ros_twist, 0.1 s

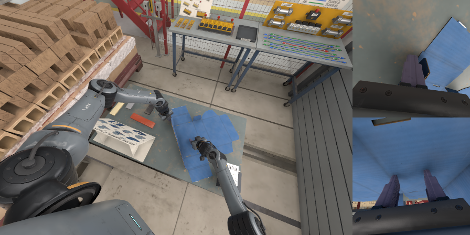R 510 131 21, 29 51 -81, -87 49 0, 50. L 507 376 31, 17 -11 -98, 96 -19 19, 0. Base. Head 41 62. Camera 209 42 893, 35 31 -88, 66 -75 0

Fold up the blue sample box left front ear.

right_twist: {linear: {x: 0.000, y: 0.000, z: 0.000}, angular: {x: 0.00, y: 0.00, z: 0.00}}
right_gripper: {position: 0.050}
left_twist: {linear: {x: 0.080, y: -0.109, z: 0.064}, angular: {x: 0.00, y: 0.00, z: 0.00}}
left_gripper: {position: 0.000}
cmd_vel: {linear: {x: 0.000, y: 0.000}, angular: {z: 0.00}}
head: {pan: 0.00, tilt: 0.00}
